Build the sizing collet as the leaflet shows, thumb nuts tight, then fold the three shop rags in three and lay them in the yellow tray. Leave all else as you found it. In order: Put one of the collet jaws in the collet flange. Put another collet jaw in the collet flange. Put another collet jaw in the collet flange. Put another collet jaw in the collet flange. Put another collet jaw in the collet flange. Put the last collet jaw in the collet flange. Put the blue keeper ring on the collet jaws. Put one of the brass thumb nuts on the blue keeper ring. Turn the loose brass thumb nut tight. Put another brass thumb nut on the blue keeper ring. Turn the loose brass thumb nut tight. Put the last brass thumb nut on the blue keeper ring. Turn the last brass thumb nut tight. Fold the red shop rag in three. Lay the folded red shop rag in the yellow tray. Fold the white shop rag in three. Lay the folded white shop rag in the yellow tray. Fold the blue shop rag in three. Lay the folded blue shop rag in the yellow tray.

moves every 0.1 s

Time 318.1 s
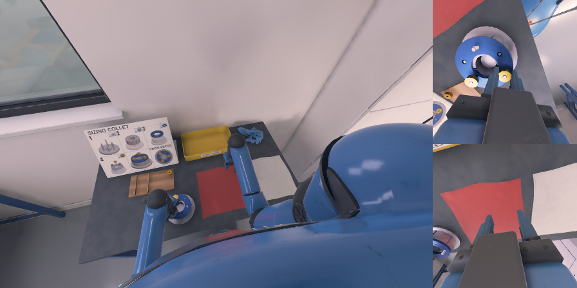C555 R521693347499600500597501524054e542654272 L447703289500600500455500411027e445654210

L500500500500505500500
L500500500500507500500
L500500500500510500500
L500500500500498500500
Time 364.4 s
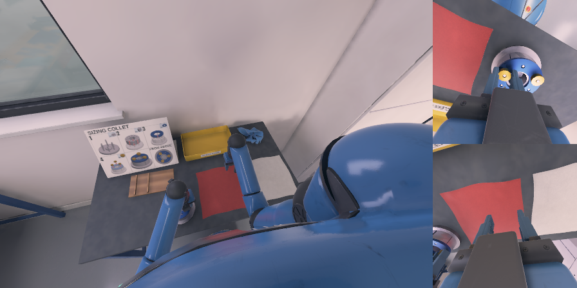C555 R521693347499600500597501524054e542654272 L463701298501600501411501454027e445654220

L500499500500514500500
hold
hold
L500500500500500500515
hold
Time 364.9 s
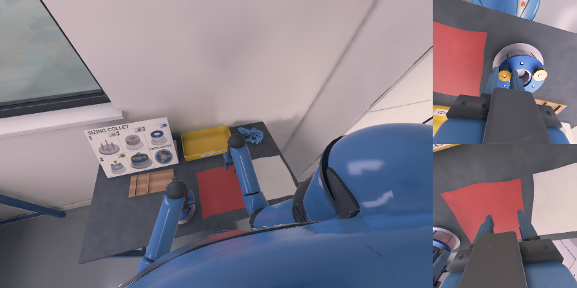C555 R521693347499600500597501524054e542654272 L463701298501600500404501472027e445654220

hold
hold
hold
hold
hold
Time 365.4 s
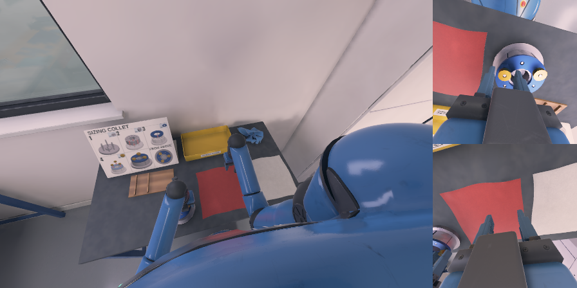C555 R521693347499600500597501524054e542654272 L463701298501600500404501472042e445654220

L500499499500488500500
L500499500500466500500
L500500500500452500500
L500500500500448500500
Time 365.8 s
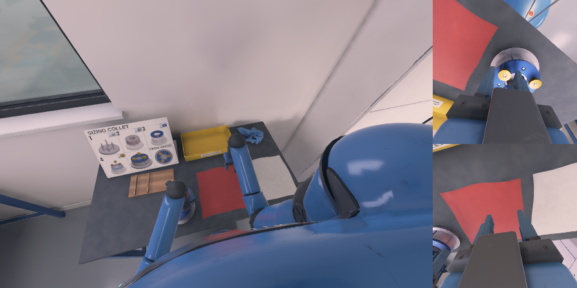C555 R521693347499600500597501524054e542654272 L463701298501600501425501434042e445654220

L500500500500447500500
L500500500501447500500
L500500500501447500500
L500500500500447500500
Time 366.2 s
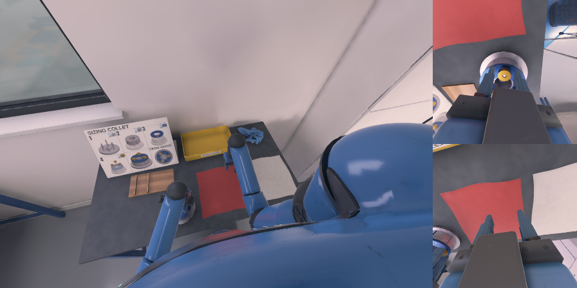C555 R521693347499600500597501524054e542654272 L463701298500600502487502401042e445654220

L499499501500447500500
L499499501500447500500
L500500500500447500500
L500500499500447500500
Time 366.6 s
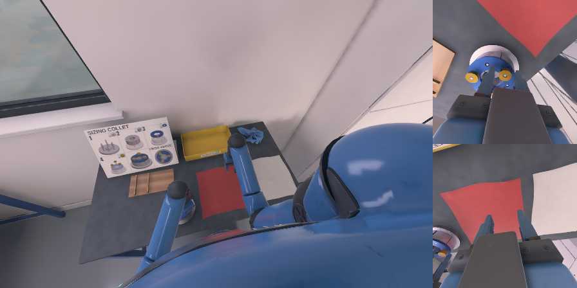C555 R521693347499600500597501524054e542654272 L463701298498600501571502430042e445654221

L500500499500448499500
L500500500501447499500
L500500500500447500500
L500500499500453500500
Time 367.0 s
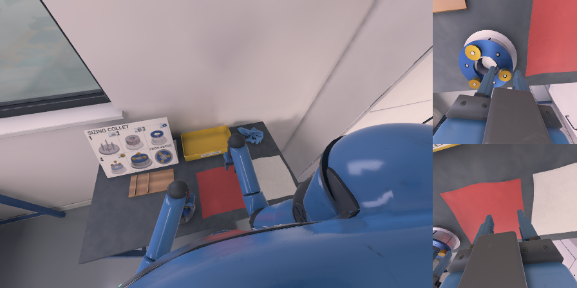C555 R521693347499600500597501524054e542654272 L463701298499600500600502493042e445654221

L500499499500472500500
hold
L501500500
hold
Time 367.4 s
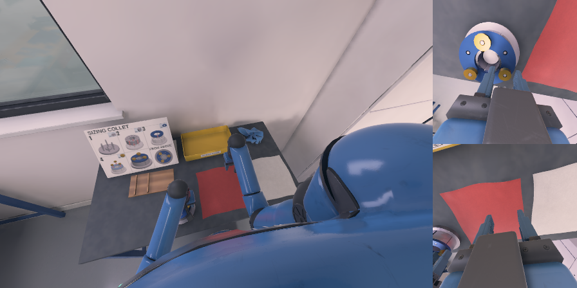C555 R521693347499600500597501524054e542654272 L463701298498600500596502528042e445654221

L500500500
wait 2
L500499500500500500496
hold
L500500500
hold
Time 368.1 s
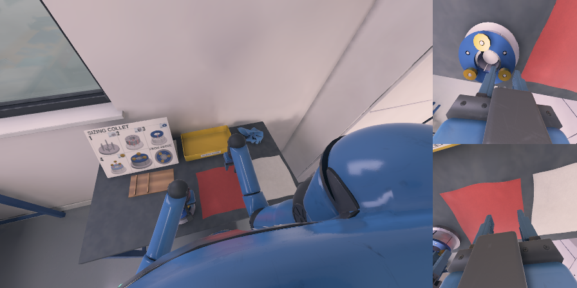C555 R521693347499600500597501524054e542654272 L463701298498600500596502528038e445654221

L500500500500500500496
hold
L500500500500500500496
hold
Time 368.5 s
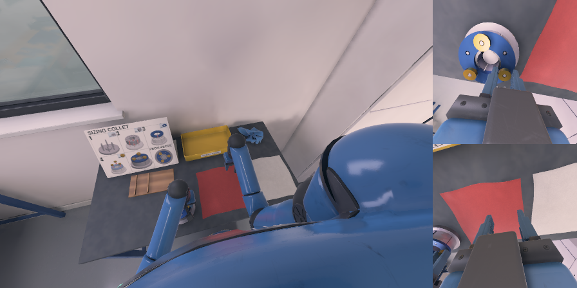C555 R521693347499600500597501524054e542654272 L463701298498600500596502528030e445654221

L500499500500500500496
hold
L500499500500500500496
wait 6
L500499500500504500500
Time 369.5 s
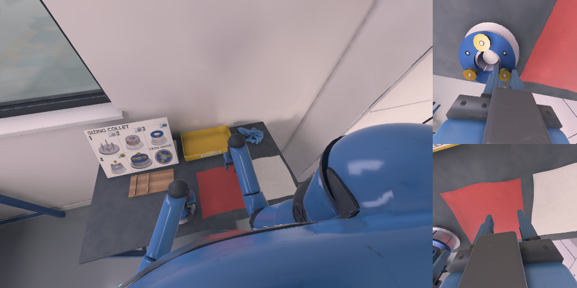C555 R521693347499600500597501524054e542654272 L463701298498600499596502527027e445654221

L500499500500518500500
L500499500500532500500
L500499500500538500500
L500499500500538500500
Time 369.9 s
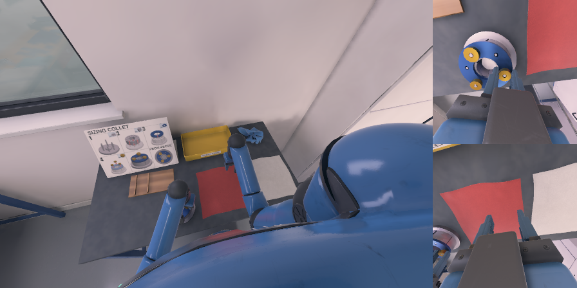C555 R521693347499600500597501524054e542654272 L463701298499600500598501479027e445654221

L500499500500538500500
L500499500500539500500
L500499500500539500500
L500499499500539500500
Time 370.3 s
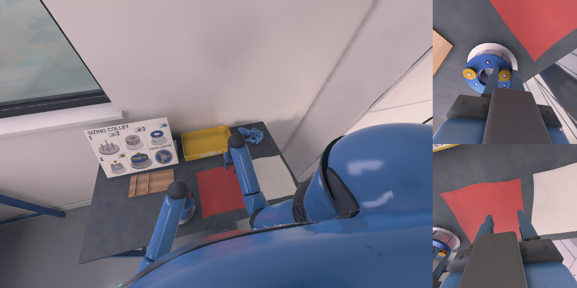C555 R521693347499600500597501524054e542654272 L463701298499600501569501428027e445654220

L500499499500539500500
L500499500500538501500
L500499500500538501500
L500499500500539500500
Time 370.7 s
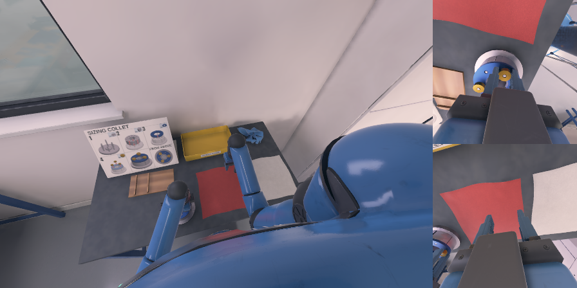C555 R521693347499600500597501524054e542654272 L463701298499600501517501401027e445654220

L500499500500539500500
L500499500500539500500
L500499500500539500500
L500499499500538500500
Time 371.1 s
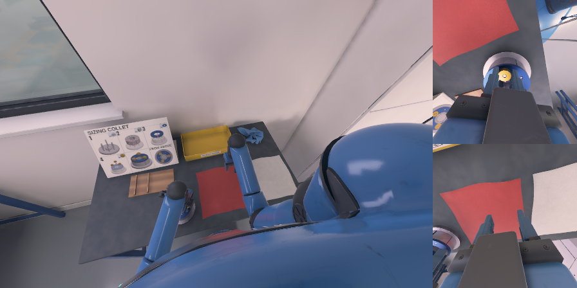C555 R521693347499600500597501524054e542654272 L463701298500600501458501409027e445654220

L500499499500538500500
L500499500500539500500
L500499500500539500500
L500499500500538500500
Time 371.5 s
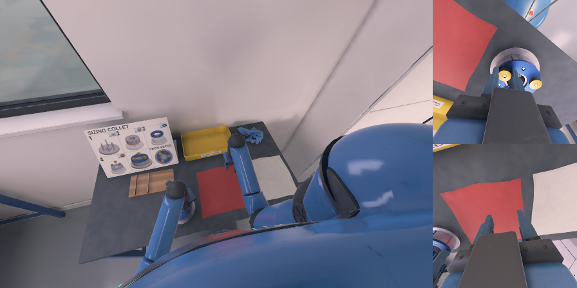C555 R521693347499600500597501524054e542654272 L463701298501600501414501448027e445654220

L500499500500535500500
L500499500500521500500
hold
hold
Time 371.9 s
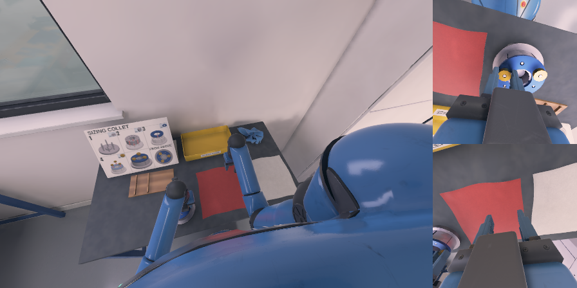C555 R521693347499600500597501524054e542654272 L463701298501600500404501472027e445654220

L500500500500500500515
hold
hold
hold
hold
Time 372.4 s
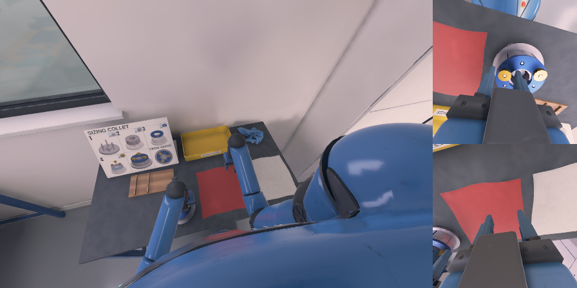C555 R521693347499600500597501524054e542654272 L463702298501600500404501472042e445654220

hold
L500499499500495500500
L500499499500475500500
L500500500500456500500
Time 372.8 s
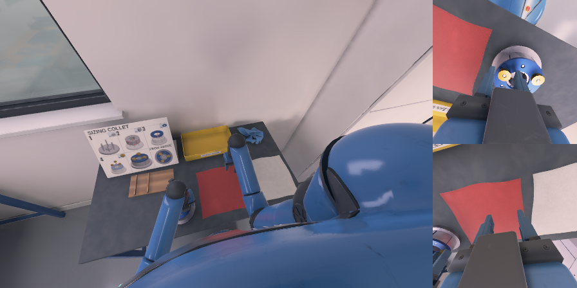C555 R521693347499600500597501524054e542654272 L463701298501600501415501448042e445654220

L500500501500449500500
L500500500500447500500
L500500500501447500500
L500500500501447500500
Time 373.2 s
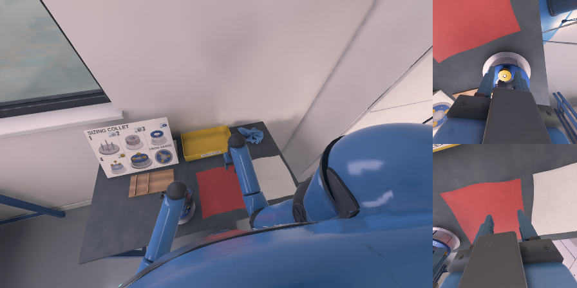C555 R521693347499600500597501524054e542654272 L463702298500600502479502402042e445654220

L500500500500447500500
L500499500500447500500
L499499500500447500500
L499500500500447499500
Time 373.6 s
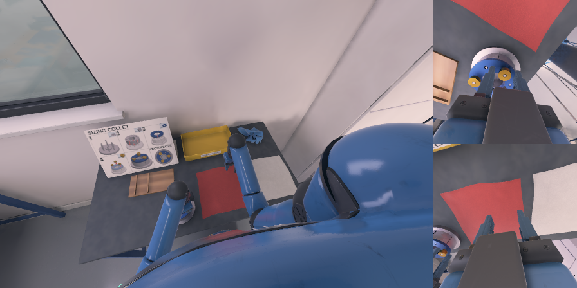C555 R521693347499600500597501524054e542654272 L463701298499600502557502418042e445654220

L500500500500447499500
L500500500500447500500
L500500500500447500500
L500500500500447500500
